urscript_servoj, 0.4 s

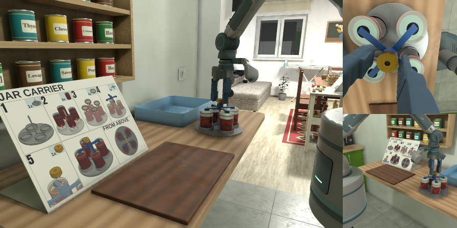R joints 44 44 93 0 43 -105, 461 -415 140, 0 0 -100, -87 49 0, 43. Torso joints 344. Base. Camera 346 700 361, 29 -92 -25, -95 -30 0
servoj([0.7683, 0.7654, 1.6214, 0.0052, 0.7535, -1.8264])
rq_move(134)
set_torso([0.344])
set_base([0.000, 0.000, 0.0000])

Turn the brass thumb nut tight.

servoj([0.7811, 0.7838, 1.5843, -0.0036, 0.7722, -2.5817])
set_base([0.000, 0.000, 0.0001])
